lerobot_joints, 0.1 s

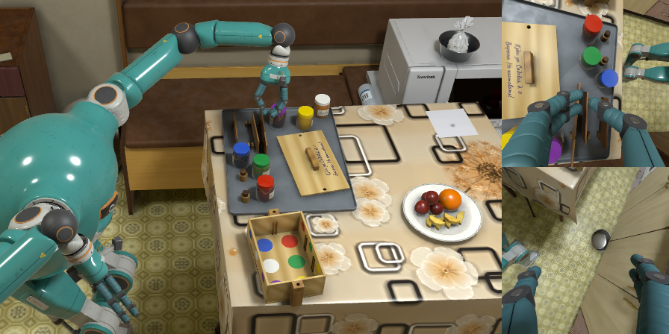R joints -40 82 118 140 117 -97 89, 286 -377 982, 39 -1 -92, 62 -73 28, 126, tips 0 -75 146, 12 74 147, -12 74 147. L joints 121 89 -77 69 -57 100 -151, 548 396 921, -8 -37 -92, -95 -24 19, 8, tips 0 14 145, 12 -12 147, -12 -12 147. Torso joints 306. Base. Camera 649 -1217 2241, -7 72 -70, 99 12 3
{"right_j1.pos": -40.1, "right_j2.pos": 81.6, "right_j3.pos": 117.9, "right_j4.pos": 139.7, "right_j5.pos": 116.9, "right_j6.pos": -97.5, "right_j7.pos": 89.5, "right_grip.pos": 100, "right_thumb_x.pos": 0.0, "right_thumb_y.pos": -74.9, "right_thumb_z.pos": 145.6, "right_index_x.pos": 11.5, "right_index_y.pos": 73.6, "right_index_z.pos": 146.7, "right_middle_x.pos": -11.5, "right_middle_y.pos": 73.6, "right_middle_z.pos": 146.7, "left_j1.pos": 120.9, "left_j2.pos": 89.4, "left_j3.pos": -77.3, "left_j4.pos": 69.4, "left_j5.pos": -56.9, "left_j6.pos": 100.4, "left_j7.pos": -151.2, "left_grip.pos": 7, "left_thumb_x.pos": 0.0, "left_thumb_y.pos": 13.7, "left_thumb_z.pos": 145.4, "left_index_x.pos": 11.5, "left_index_y.pos": -11.7, "left_index_z.pos": 146.7, "left_middle_x.pos": -11.5, "left_middle_y.pos": -11.7, "left_middle_z.pos": 146.7, "t1.pos": 305.8, "forward.pos": 0.0, "left.pos": 0.0, "turn_left.pos": 0.0}

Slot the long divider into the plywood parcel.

{"right_j1.pos": -40.1, "right_j2.pos": 81.6, "right_j3.pos": 118.1, "right_j4.pos": 139.6, "right_j5.pos": 117.0, "right_j6.pos": -97.6, "right_j7.pos": 89.5, "right_grip.pos": 100, "right_thumb_x.pos": 0.0, "right_thumb_y.pos": -74.9, "right_thumb_z.pos": 145.6, "right_index_x.pos": 11.5, "right_index_y.pos": 73.6, "right_index_z.pos": 146.8, "right_middle_x.pos": -11.5, "right_middle_y.pos": 73.6, "right_middle_z.pos": 146.8, "left_j1.pos": 124.3, "left_j2.pos": 90.7, "left_j3.pos": -83.1, "left_j4.pos": 65.6, "left_j5.pos": -56.0, "left_j6.pos": 102.3, "left_j7.pos": -156.8, "left_grip.pos": 7, "left_thumb_x.pos": 0.0, "left_thumb_y.pos": 13.7, "left_thumb_z.pos": 145.4, "left_index_x.pos": 11.5, "left_index_y.pos": -12.1, "left_index_z.pos": 146.9, "left_middle_x.pos": -11.5, "left_middle_y.pos": -12.1, "left_middle_z.pos": 146.9, "t1.pos": 305.2, "forward.pos": 0.0, "left.pos": 0.1, "turn_left.pos": 0.0}
